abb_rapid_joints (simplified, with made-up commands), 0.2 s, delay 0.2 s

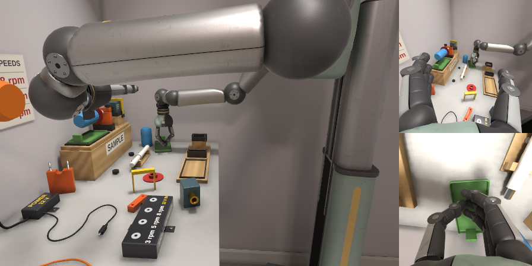R joints 35 -2 -3 57 30 -91 -51, 647 -237 863, 0 0 -100, 91 42 0, 0, tips 0 -7 144, 23 1 145, 0 7 147, -23 1 145. L joints 20 70 -22 83 -44 59 133, 563 346 1183, 35 -94 -7, -94 -35 3, 126, tips 0 76 145, 23 -74 147, 0 -74 147, -23 -74 147. Torso joints 873. Base. Camera 188 872 1241, 23 -94 -27, -97 -24 -1
T_ROB_R: MoveAbsJ [34.5,-1.7,-3.2,56.8,29.6,-91.3,-50.6], v10, fine, tool0;
T_ROB_R: g_MoveTo 0.0;
T_ROB_R: Set_thumb [0.0,-7.0,144.1];
T_ROB_R: Set_index [23.0,0.8,145.2];
T_ROB_R: Set_middle [0.0,6.5,147.5];
T_ROB_R: Set_ring [-23.0,1.0,145.2];
T_ROB_L: MoveAbsJ [20.5,69.6,-21.6,83.5,-43.8,59.2,132.9], v10, fine, tool0;
T_ROB_L: g_MoveTo 126.1;
T_ROB_L: Set_thumb [0.0,75.7,144.9];
T_ROB_L: Set_index [23.0,-74.1,146.5];
T_ROB_L: Set_middle [0.0,-74.1,146.5];
T_ROB_L: Set_ring [-23.0,-74.1,146.5];
Set_torso [873.4];
Set_base [0.0,0.0,0.0];

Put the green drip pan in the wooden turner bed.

T_ROB_R: MoveAbsJ [33.4,-3.5,-3.5,55.2,29.8,-88.3,-49.1], v100, fine, tool0;
T_ROB_R: g_MoveTo 0.5;
T_ROB_R: Set_thumb [0.0,-5.0,143.5];
T_ROB_R: Set_index [23.0,1.2,145.7];
T_ROB_R: Set_middle [0.0,2.3,145.9];
T_ROB_R: Set_ring [-23.0,1.4,145.7];
T_ROB_L: MoveAbsJ [20.4,69.7,-21.6,83.5,-43.7,59.3,132.9], v10, fine, tool0;
Set_base [0.1,0.0,0.0];
